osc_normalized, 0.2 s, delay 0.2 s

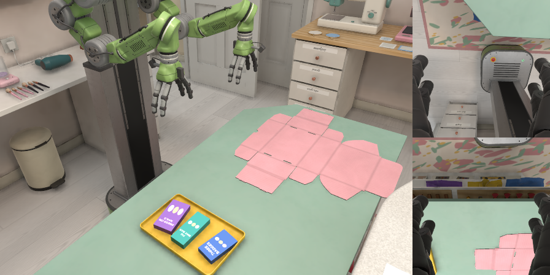R 353 -162 984, 0 0 -100, 0 100 0, 126, tips 18 -74 147, 18 74 147, -18 74 147, -18 -74 147. L 397 238 949, 0 0 -100, 0 -100 0, 126, tips 18 74 147, 18 -74 147, -18 -74 147, -18 74 147. Base. Camera 1039 -893 1517, -50 66 -57, 81 58 -3

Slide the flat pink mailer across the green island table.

[-0.005, -0.003, 0.001, 0.000, 0.000, 0.000, -1.00, 0.000, 0.000, 0.000, 0.000, 0.000, 0.000, 0.000, 0.000, 0.000, 0.000, 0.000, 0.000, -0.005, -0.003, 0.003, 0.000, 0.000, 0.000, -1.00, 0.000, 0.000, 0.000, 0.000, 0.000, 0.000, 0.000, 0.000, 0.000, 0.000, 0.000, 0.000, 0.017, 0.022, -0.009]
